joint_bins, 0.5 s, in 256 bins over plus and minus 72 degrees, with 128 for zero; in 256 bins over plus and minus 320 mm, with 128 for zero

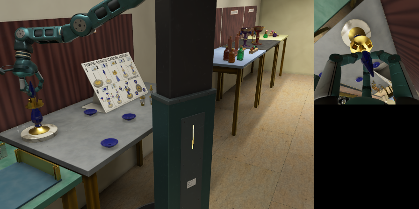R joints -51 54 33 24 -85 89, 429 444 224, 24 -14 -96, 73 -63 27, 22, tips 0 -21 149, 17 10 150, -16 9 148. Torso joints 826. Base. Camera -878 635 587, 78 -52 -35, -56 -83 -2

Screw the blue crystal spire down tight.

128 129 126 126 143 161 13 128 128 128 128 128 128 128 128 128 128 128 128 128
